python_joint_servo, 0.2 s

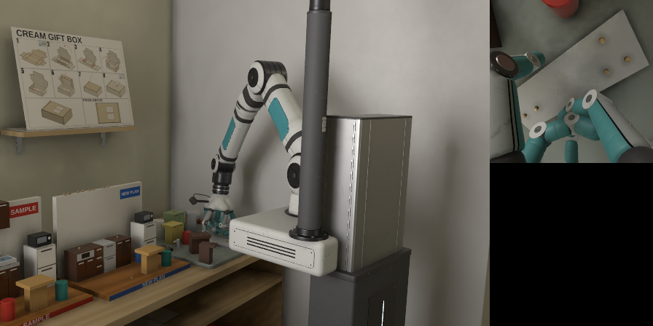R joints 18 38 105 11 41 54, 549 -129 26, -3 14 -99, 15 -98 -14, 69, tips 0 -63 147, -13 4 122, 19 26 133, -19 26 133, 20 7 93. Torso joints 636. Base. Camera -687 1110 534, 66 -74 -14, -74 -67 3
arm.servo_j([0.321, 0.664, 1.838, 0.192, 0.715, 0.945])
arm.gripper.move(0.069)
arm.move_thumb(0.000, -0.063, 0.147)
arm.move_index(-0.013, 0.004, 0.122)
arm.move_middle(0.019, 0.026, 0.133)
arm.move_ring(-0.019, 0.026, 0.133)
arm.move_little(0.020, 0.007, 0.093)
torso.move(0.636)
base.move(0.000, 0.000, 0.000)

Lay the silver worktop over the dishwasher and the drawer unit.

arm.servo_j([0.322, 0.682, 1.837, 0.196, 0.698, 0.938])
arm.move_thumb(0.000, -0.063, 0.146)
arm.move_index(-0.015, 0.005, 0.119)
arm.move_little(0.020, 0.007, 0.094)
